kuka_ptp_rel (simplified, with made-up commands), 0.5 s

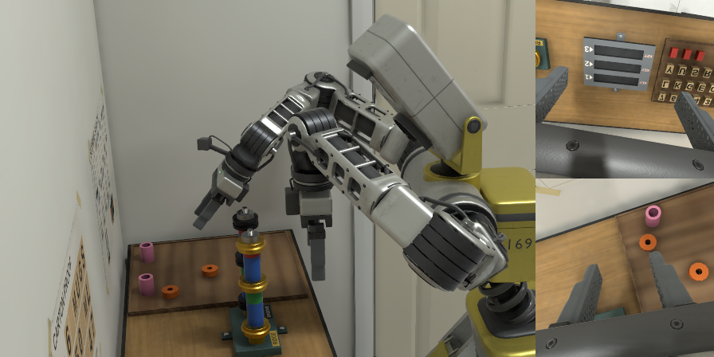R joints 117 45 -106 113 -108 70 71, 523 -163 214, 62 1 -78, 2 -100 0, 50. L joints 145 59 -106 116 130 -107 59, 305 244 322, 0 0 -100, 0 100 0, 110. Torso joints 274. Base. Camera 363 1465 945, 1 -93 -37, -100 1 -5

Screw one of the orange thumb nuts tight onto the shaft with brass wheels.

R: PTP_REL {A1 -11.08, A2 -4.78, A3 -5.46, A4 -15.75, A5 -4.72, A6 -9.26, A7 -1.37}
L: PTP_REL {A1 0.10, A2 -0.16, A3 0.07, A4 -0.25, A5 0.14, A6 -0.16, A7 -0.02}
SET_torso({t1 -1.4})
